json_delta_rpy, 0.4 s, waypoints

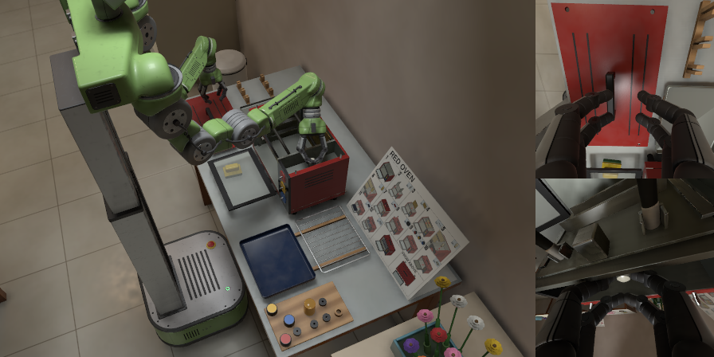R 530 -171 230, -21 -57 -79, 94 -34 -1, 16, tips 18 -17 146, 18 15 146, -18 4 142, -18 -6 143. L 344 423 121, 0 0 -100, 100 0 0, 34, tips 19 25 147, 18 -25 147, -18 -25 146, -18 25 147. Base. Camera 30 -1133 1442, 21 60 -77, 93 -37 -5

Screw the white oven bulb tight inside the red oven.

{"right": {"position": {"x": -0.4, "y": 0.2, "z": -0.1}, "rotation": {"roll": -0.8, "pitch": -0.2, "yaw": -0.8}, "grip": 0.13, "thumb": {"thumb_x": 0.0, "thumb_y": -1.2, "thumb_z": 0.1}, "index": {"index_x": 0.0, "index_y": 1.2, "index_z": 0.2}, "middle": {"middle_x": 0.0, "middle_y": 1.1, "middle_z": 0.1}, "ring": {"ring_x": 0.0, "ring_y": -1.1, "ring_z": 0.1}}, "left": {"position": {"x": 0.2, "y": 1.1, "z": -0.6}, "rotation": {"roll": 0.0, "pitch": -0.2, "yaw": 0.0}, "grip": 0.26, "index": {"index_x": 0.0, "index_y": 0.3, "index_z": -0.1}, "middle": {"middle_x": 0.0, "middle_y": 0.8, "middle_z": 0.0}}, "base": {"forward": -0.1, "left": -0.1, "turn_left": -0.1}}
